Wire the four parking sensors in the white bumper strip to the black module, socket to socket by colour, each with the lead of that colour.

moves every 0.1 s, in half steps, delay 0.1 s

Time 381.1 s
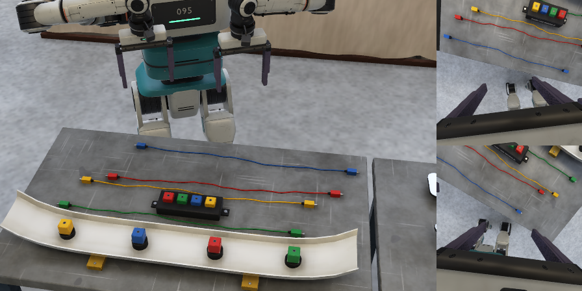C541 R445743599500600500402500478128e371688602 L514744593500600500402500478128e574695635

hold
B500500504
B500500515
B500500530
L502500500 B500500544
R502500500 B500500555
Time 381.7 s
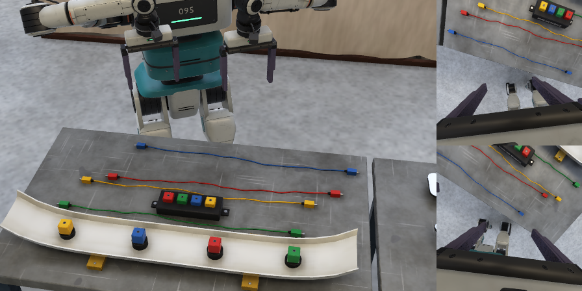C541 R451743598500600500404500472128e375688598 L521744596500600500404500472128e576695640

R502500501 L502500501 B500500563
R502500501 L501500503 B500500568
B500500570
B500500568
L500500500 B500500563
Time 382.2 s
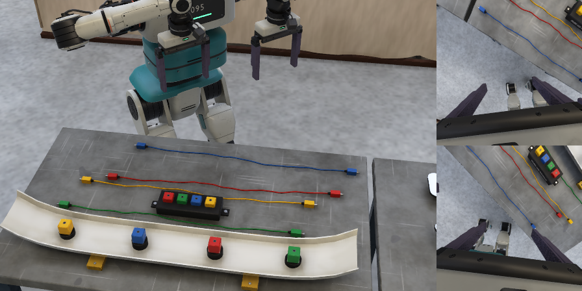C541 R475743598500600500414500449128e400688579 L543744614500600500414500448128e585695670

B500500555
B500500544
L498500499 B500500531
R498500499 B500500516
L498500496 B504500504
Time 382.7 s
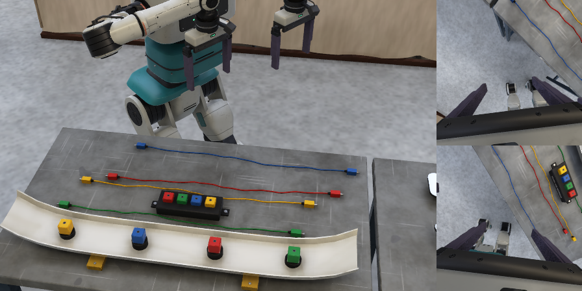C541 R491743601500600500424500435128e423688569 L555744629500600500424500434128e587695694

B514500499
B529500499
B543500500
B552500500
B556500500
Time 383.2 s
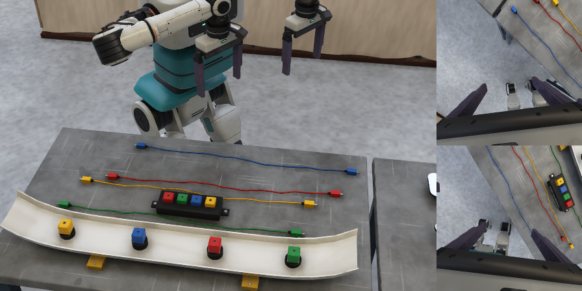C541 R500743590500600500424500435128e431688560 L564744618500600500425500434128e594695685

B554500500
B549500501
B539500501
B525500500
R496498502 L498498503 B510500499
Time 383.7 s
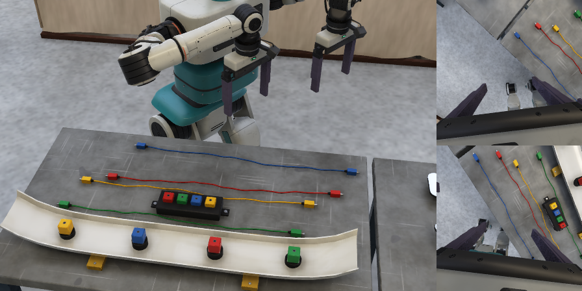C541 R518743570500600500424500435128e450688539 L582744597500600500425500434128e612695664

B501500495
B498500486
B499500475
B500500465
L498500499 B501500456
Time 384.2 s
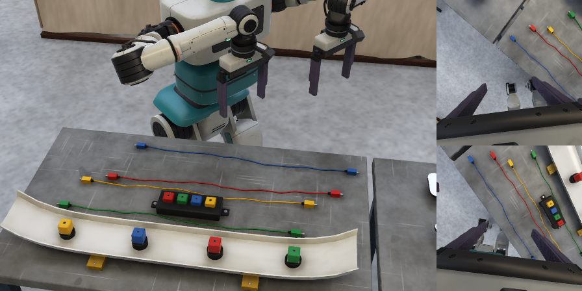C541 R513743568500600500421500439128e446688539 L578744592500600500421500439128e614695657

B501500447
R498500499 L498500499 B500500439
B500500433
B500500429
B500500426
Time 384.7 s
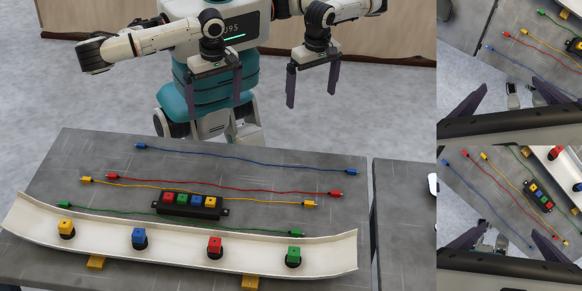C541 R492743565500600500409500459128e421688551 L561744574500600500409500458128e611695630

B500500423
R499500502 B500500423
B500500424
L500500500 B500500427
R500500500 B500500432
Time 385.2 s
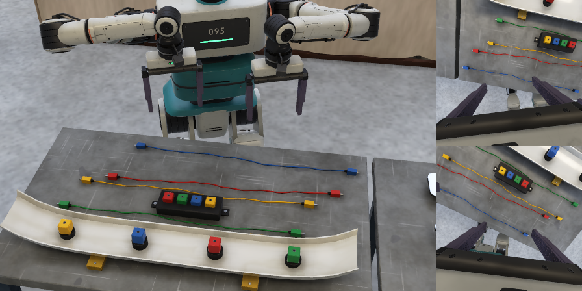C541 R464743569500600500401500487128e393688576 L533744557500600500401500487128e597695596

B500500437
B500500444
B500500452
B500500461
R502500500 L502500500 B500500470
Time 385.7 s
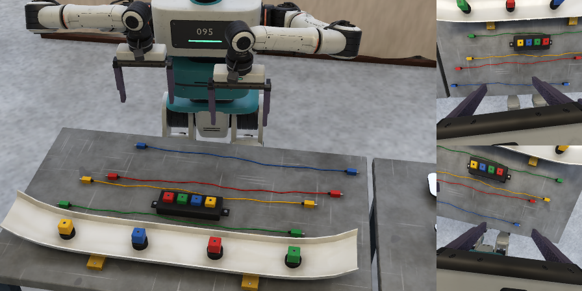C541 R445743577500600500400500509128e377688601 L510744550500600500400500509128e580695573

B500500481
B500500492
R502500498 L502500500
hold
R500500500
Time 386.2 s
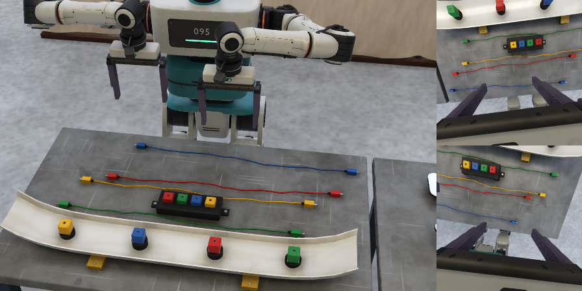C541 R442743579500600500401500514128e373688608 L505744549500600500401500513128e575695568

hold
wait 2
R502502491504510489460 L498502498506492511460
R505506481510522476460 L495506495513480524460
R511510470517536460460 L494510489524466540460
R514512457520550445500 L489510486533452555500
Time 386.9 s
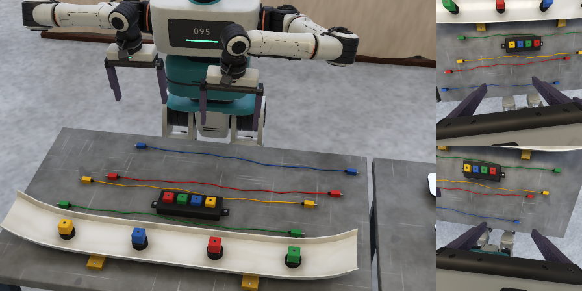C541 R442743577509600503403508522128e371691609 L504744548491600504401491506128e579698569

R516510446523558437460 L485508476537444564500
R515506440522562433460 L482502467539440566460
R514502434522564433460e460554558 L478498457540436564460e570562548
R511500429522566435474 L476496450540436562460e556554550
R508498421523568439500 L476496439542434559478
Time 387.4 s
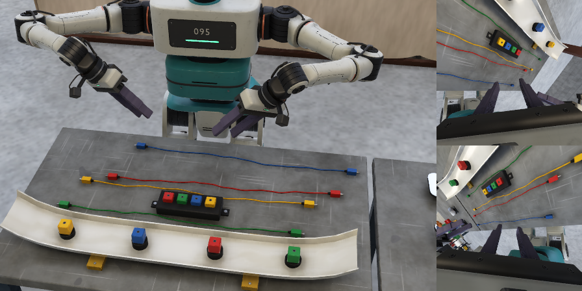C541 R446746562566575501448546572033e359708622 L499746541432572515433449446048e600716579

R504498416525570440500 L477496431543434555500
R501498410526570442500 L480496424542434551500
R497500409526568446500 L482496418542434549500
R491502410527566450500 L486498417541436547500
R487506411528564452500 L492502416543440545500
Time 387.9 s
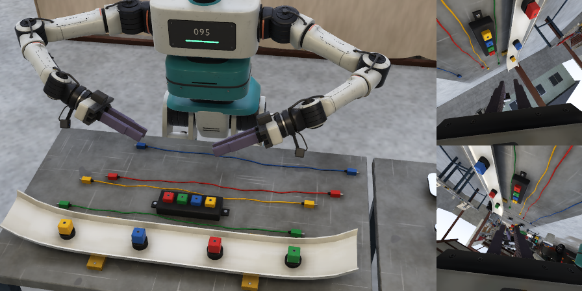C541 R446745538585534461529532590026e355720631 L493745521406528482508465407026e608729589

R482508414530564454500 L496506415547442542500
R478508417530562454500 L501510416549442542500
R473508422532562455500 L509510419548442538500
R466512425533562459500e517460452 L518514421547442534500e472440459
R459514432534562465500 L527516428546444528500e466440458
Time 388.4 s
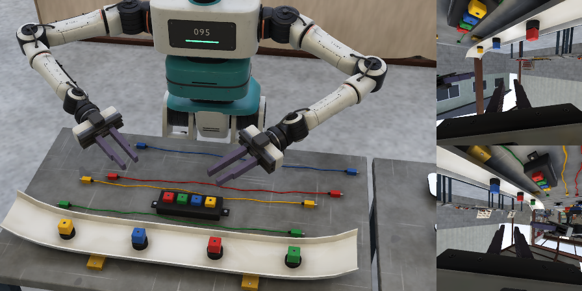C541 R439748514559519422580482557026e357720627 L493747498421512439562521424026e605728585

R455522443535562469500 L531522437544446520500e462442458
R453520456534560477500 L535520449541446511500
R449518469535560483500 L537520460540446505500
R446518484539562489500e547440444 L544522473541444500500
R442518497539564493500 L552522484542442496500
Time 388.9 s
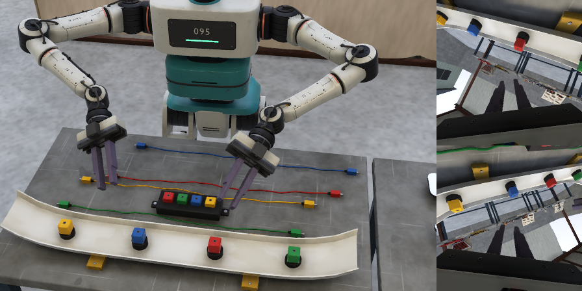C541 R426753500514536408586450494026e364709612 L502752482458531415581554480026e594712575

R439518511540568498500 L560522497543438490500
R438518526541572502500 L565522510542432486500
R437520542542576506500 L570524525543428480500
R437524555542580508500 L574528539543426478500
R442532562541582511500e590500438 L574536549540424476500
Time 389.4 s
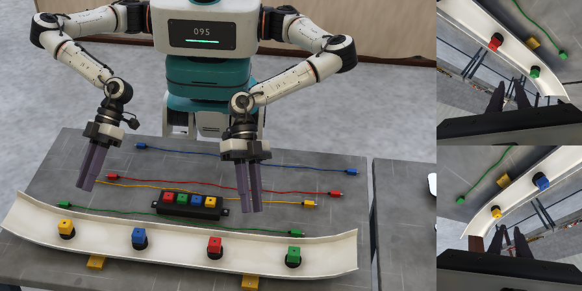C541 R408759505461567437557464426026e381697597 L520759482515565426577539551026e575700566

R449544565537580511500e589520443 L571546554536422477500
R454558560531572512500 L562558549530430478500
R459570553525560512500 L553570541523440481500
R466572537516542509500 L544574528513458485500
R472570524507526505500 L538572517506474491500
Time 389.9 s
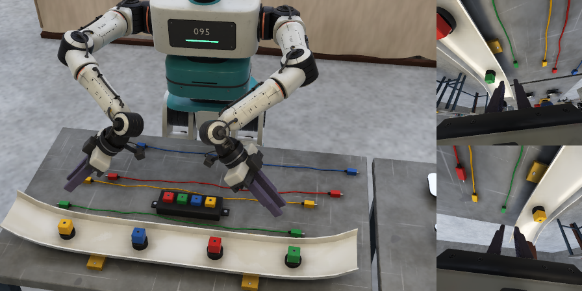C541 R394773521431573501494497400026e402705582 L538772495564573477529504596026e549708560

R478558514502512502500 L530560507e489534498
R483544507 L518546501500498500500
R488528502 L512528500500500500500
R494514501 L506516501
R498504498 L502506500
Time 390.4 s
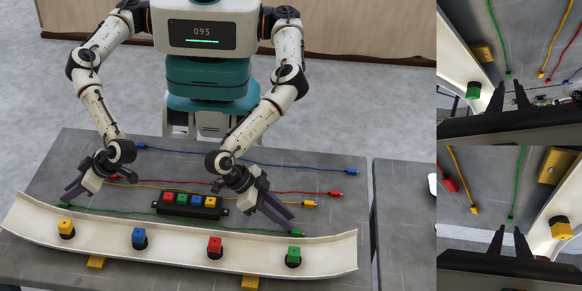C541 R389787525431571513482500402026e404715581 L545787497570571488517500598026e545718560

hold
hold
hold
R498508500 L504508499
R494518499 L510518498
R488530500 L516528497
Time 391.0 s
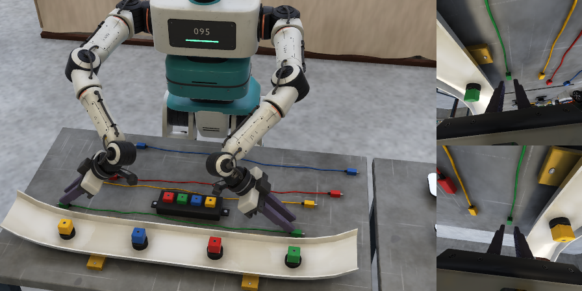C541 R388789525431571512482500402026e404716581 L546789497570571487518500598026e546719560

R486534501 L518534497
R488528500 L512528500
R492518501 L506518501
L504506499
hold
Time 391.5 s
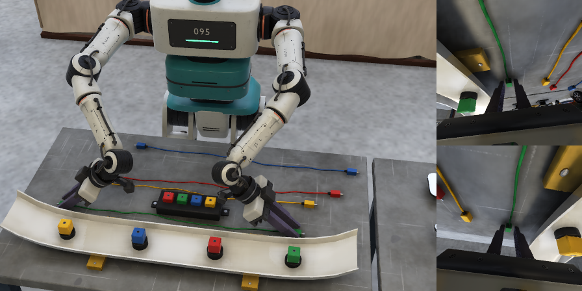C541 R385795525431571512482500402026e403720581 L549795497570571487518500598026e547723560

L500500500
R500500500500500500474 L500500500500500500474
hold
hold
hold
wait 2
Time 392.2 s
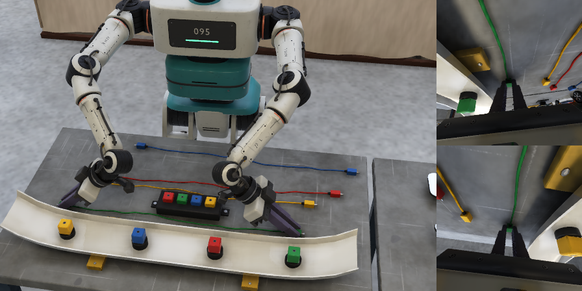C541 R385796525431571512482500402015e403720581 L549796497570571487518500598015e547723560

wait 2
R500488502e500486498 L500490500
R500474502 L500476502
R502456502498502498500 L501456504498500502500
R503442506495506495500 L498442502499498506500
R510436508488512488500 L500434502497492515500e533448504
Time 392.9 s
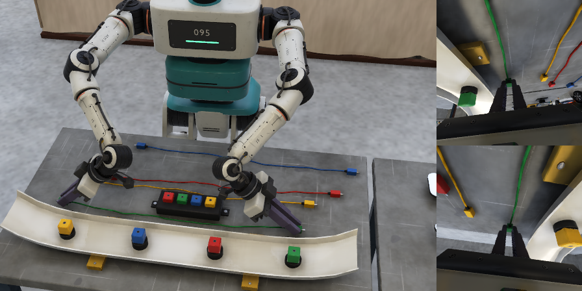C541 R386790526431571512482499402015e402716581 L549790497569571487518501598015e550720560

R520438506480516481500 L500430502492488524500
R534444506475522476500 L500432498490484532500
R548450507472526473500 L499436492489480539500
R564454504470526471500 L499442484487480541500
R576456504470526471500e477472519 L498448480487480539500
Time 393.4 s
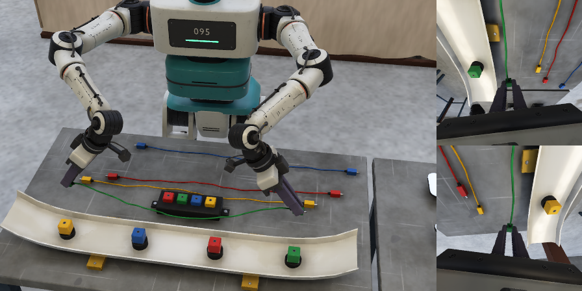C541 R391775527445583508467486407015e391705587 L549774497554583488507510599015e562707562

R588462502470526471500e485476515 L496458476487480539500
R598470502470526471500e490486510 L494464471487480539500
R604476501470526469500e491492508 L496472466485480539500
R610480500470526469500e496496503 L493476465485480541500
R611486497470526469500e500500500 L493484465487482541500
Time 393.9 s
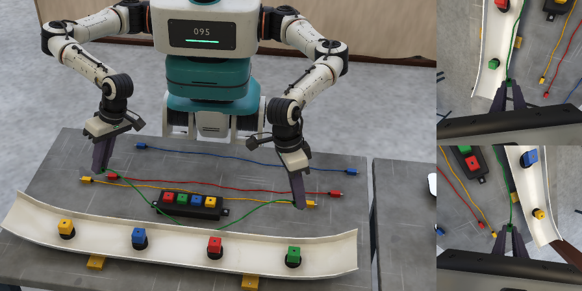C541 R415765528469595491440473425015e387700591 L548761490521597485481519596015e573703565

R611494495470526471500e507504495 L493492465487482539500
R607502496470526471500e509508492 L493500465485480539500
R605506496468526469500e509510492 L493504465485480541500
R597512494468526469500 L491510465485480541500
R588518494470524469500 L492518467485480539500
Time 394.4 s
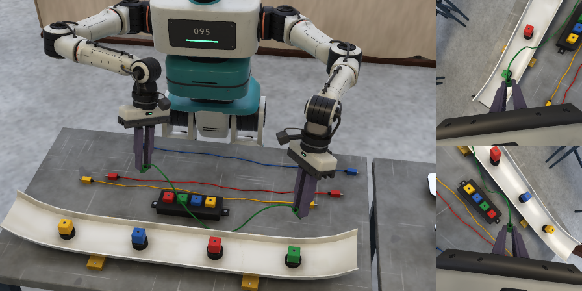C541 R449763527492593464415475454015e389701589 L546758480483594472454517587015e582708568

R576526492470524469500 L492526471487480539500
R561534490468526471500 L495530474487482541500e543540524
R545540491470526471500 L496534478487482539500
R531542494473522475500 L497536484488484533500
R520538496480516481500 L498532490492490522500
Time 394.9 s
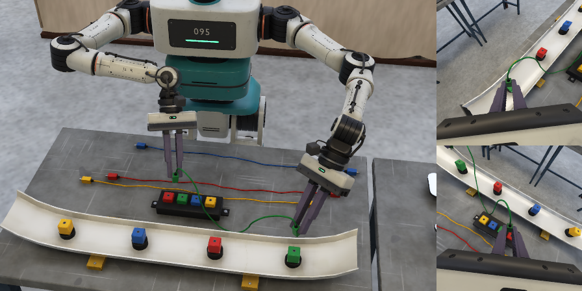C541 R468771524504579438402491482015e393710586 L544766472456578456433505574015e593719574

R509532496488510488500 L499526494496494513500
R504522497495504493500 L500520498
R500514498 L500512500
Re500496500 L500506500498500500500
R498502500
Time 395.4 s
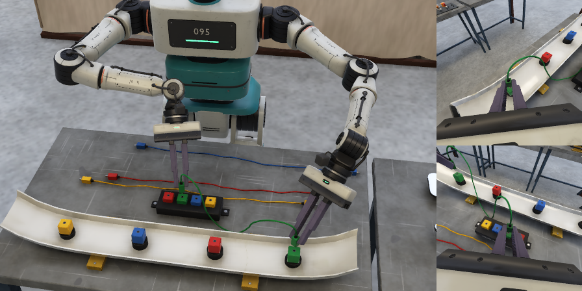C541 R471778524507571430400500491015e393719585 L543772470450571450429500571015e596725577

hold
hold
hold
R502508500498500500500 L500508502
R502514502 L502516502502500502500
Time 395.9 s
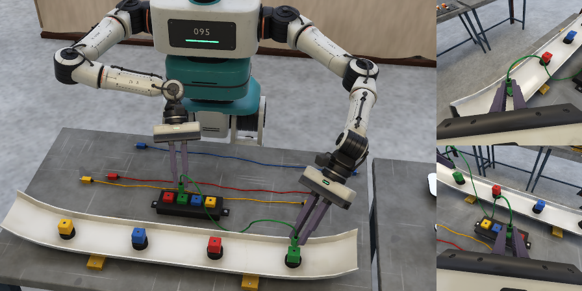C541 R471779524507571430400500491015e394718585 L543773470450570450429500570015e596725577

R500514502498500500500 L502516500
R500510500 L500510500
R500510500 L498508500
R500510500 L498510500
R500516502 L500516500502500498500
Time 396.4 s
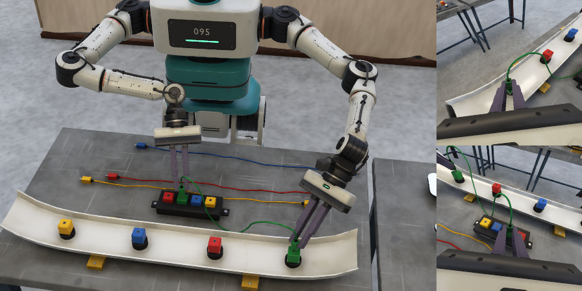C541 R471782524507570428400500491015e394720585 L543776470449570450429499571015e596727577

R500520502504500501500 L500526502
R500524502506500501500 L501534504505500495500
R500530502508500500500 L501542504507500495500
R500532502 L501548504509500494500
R501530504510500500500 L501552506511502492500
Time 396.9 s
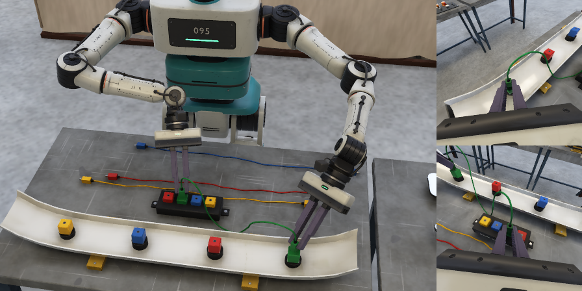C541 R471784524506570428400500491015e395722585 L543777470450570449429500570015e596728577

R501530504 L501552506
hold
hold
R501524504506500501500 L501534504507500497500
R500516502 L503524504506500499500
R500508502504498501500 L503512504504502499500
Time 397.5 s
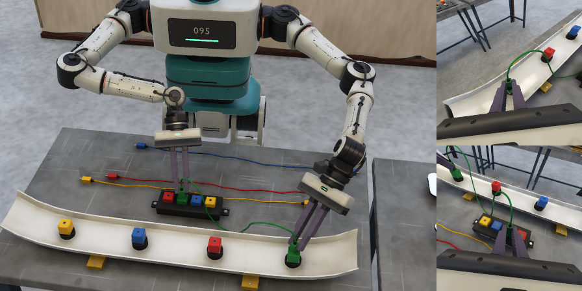C541 R471784523506570428400500491015e394723585 L543778470451571450429500570015e595728576

R500502502500498502500e498494500 L502502502500502500500
R500498502e500492500 L502498502
R500496502e500494500 L502496502
R500496502500500500500e498496500 L502494502
Re498496500
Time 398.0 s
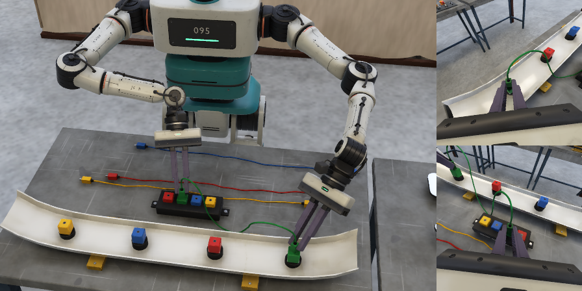C541 R471784523506570429400500490015e394722585 L543778470450571450429500571015e596728577

hold
hold
R500498502500500500510 L502498502500500500510
R500500502 L502500502
R500502502
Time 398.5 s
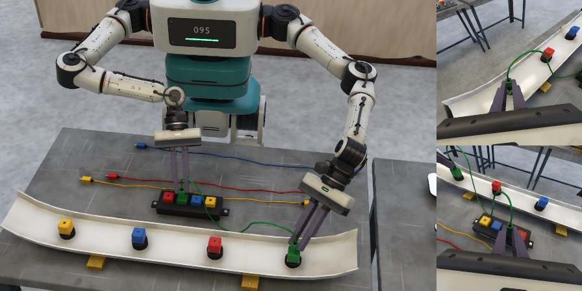C541 R471784523507570429400500491015e394721585 L543778470450571450429499571015e596727577

hold
hold
L500502500
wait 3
R499494506 L503494506
R497484515 L508486511
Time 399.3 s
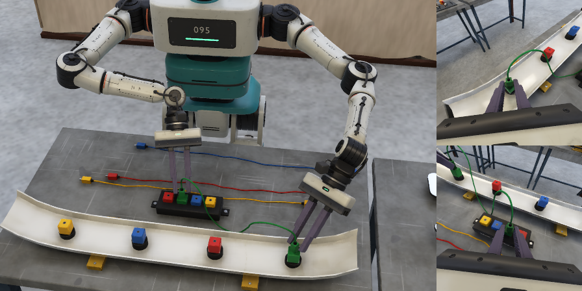C541 R471784524507570429400500490025e394721585 L544778470450571450429499571025e596727577

R495470527502498502500 L518472519500500498500
R495460538505496505505 L525462526501502494505
R491460538513490514500 L524460530505508485500
R482468532522482520500 L520468533510514476500
R468476526527478525500 L515476534512516467500
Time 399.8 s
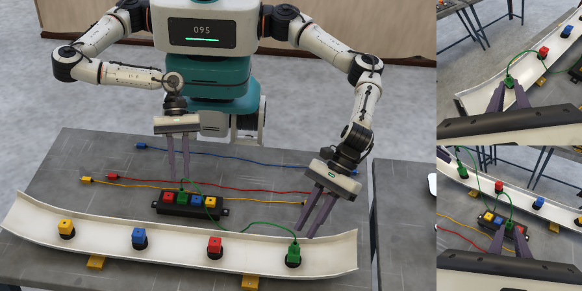C541 R470776532506574433401495486030e392715586 L549770476453574453431503572025e601723580

R459480522530476529500 L509484537513518461500
R451484519532474531500e490452512 L506488544515520459500
R443488519532474531500 L503494548515520461500
R435490520532474531500 L502496553515520461500
R426494520532474531500 L500500555515520459500e481468487
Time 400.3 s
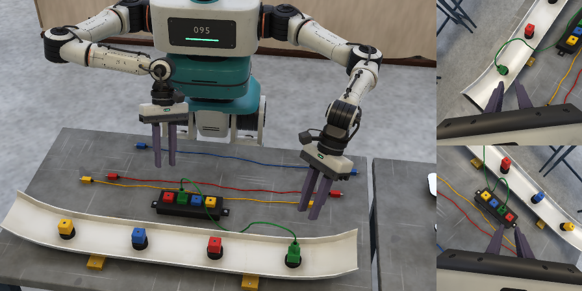C541 R458771538497590457411478460030e388703589 L552766487476592469448515584030e597714577

R420496519532474529500 L501504559513520459500
R418500520532474531500 L499506559513520461500
R418502518532474531500 L499510559515520461500
R417504514530476531500 L501514559515520459500
R415510514530476531500 L501518557515518459500
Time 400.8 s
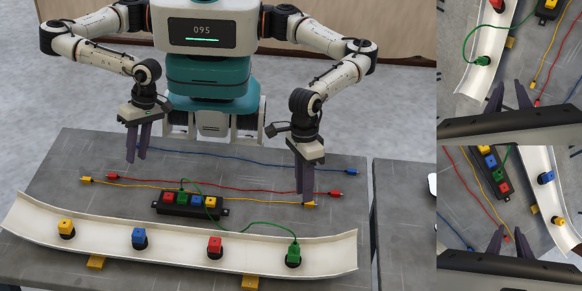C541 R436770544478596483432473432030e386700592 L552767504509598482473520594030e593708574

R419514515532474531500e507496497 L500522553515518461500
R423518512532474531500e513500492 L501526549515520461500
R429520511530474531500e516502489 L504530544515520461500
R437528512530474531500e526496485 L507534537515520459500e455496478
R445532508530474531500e533498482 L508538531513518461500e449488477
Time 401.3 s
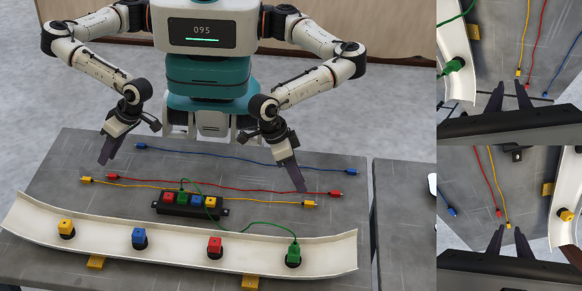C541 R414774548453588504459482411030e388700590 L553773518544589488498514599030e584708569

R454536507528476527500e532512478 L510540521512516465500e445486480
R463540507525478524500 L515544513511516470500e447498479
R472540505517484517500 L516540507508512478500
R482534503510490510500 L513534504504506489500
R490522502 L508522500501502496500
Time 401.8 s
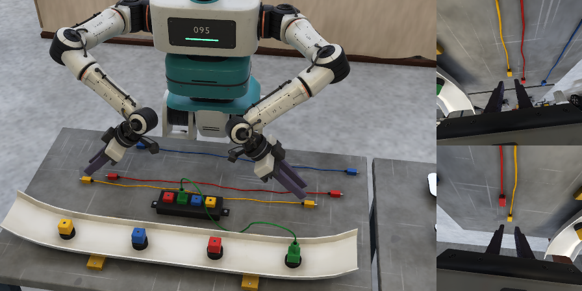C541 R402784550432572512481498402030e395704585 L556784523568572488516501599030e571707564

R496512501 L504510499
R498506500500500500500
L500502502
hold
hold
